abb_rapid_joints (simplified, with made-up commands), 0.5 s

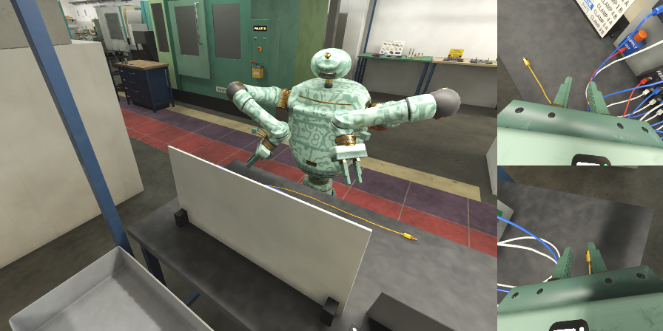R joints 118 20 -118 118 -144 123 -68, 452 -183 125, 32 -56 -76, -87 -50 0, 30. L joints 137 42 -122 126 -141 114 -93, 474 275 225, 43 47 -77, 74 -67 0, 31. Torso joints 306. Base. Camera 1230 405 701, -68 -52 -52, -60 80 -1
T_ROB_R: MoveAbsJ [117.6,20.4,-118.3,118.0,-144.0,123.1,-68.2], v10, fine, tool0;
T_ROB_R: g_MoveTo 30.3;
T_ROB_L: MoveAbsJ [137.0,42.0,-122.0,126.4,-140.6,114.4,-92.6], v10, fine, tool0;
T_ROB_L: g_MoveTo 30.9;
Set_torso [306.3];
Set_base [0.0,0.0,0.0];

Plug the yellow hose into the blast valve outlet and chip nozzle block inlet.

T_ROB_R: MoveAbsJ [112.6,18.7,-120.1,116.4,-145.6,123.2,-62.1], v80, fine, tool0;
T_ROB_L: MoveAbsJ [139.1,56.2,-135.5,131.9,-149.1,119.1,-85.6], v300, fine, tool0;
